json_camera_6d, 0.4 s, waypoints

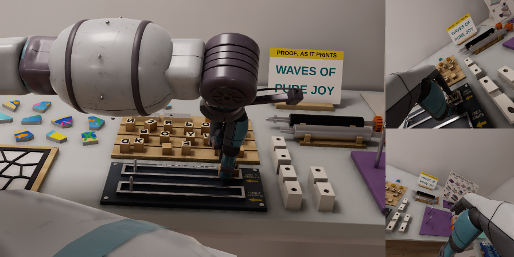R 375 -105 676, -5 89 45, 37 -40 84, 119, tips 21 -14 152, 30 130 154, 6 130 155. L 57 65 924, -4 89 45, 6 45 -89, 14, tips 21 -34 153, 23 -82 154, 9 -55 82. Camera 502, 5 -89 -45
{"right": {"position": [0.375, -0.105, 0.676], "rotation": [-0.926, -0.207, 0.315, 0.374, -0.398, 0.838], "gripper": 0.119, "thumb": [0.021, -0.014, 0.152], "index": [0.030, 0.130, 0.154], "middle": [0.006, 0.130, 0.155]}, "left": {"position": [0.057, 0.065, 0.924], "rotation": [0.997, 0.013, 0.073, 0.059, 0.451, -0.891], "gripper": 0.014, "thumb": [0.021, -0.034, 0.153], "index": [0.023, -0.082, 0.154], "middle": [0.009, -0.055, 0.082]}}

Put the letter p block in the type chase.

{"right": {"position": [0.375, -0.105, 0.676], "rotation": [-0.926, -0.207, 0.315, 0.374, -0.398, 0.838], "gripper": 0.119, "thumb": [0.021, -0.014, 0.152], "index": [0.030, 0.130, 0.154], "middle": [0.006, 0.130, 0.155]}, "left": {"position": [0.052, 0.033, 0.926], "rotation": [0.998, 0.017, 0.065, 0.050, 0.451, -0.891], "gripper": 0.015, "thumb": [0.021, -0.034, 0.153], "index": [0.022, -0.083, 0.154], "middle": [0.008, -0.054, 0.091]}}
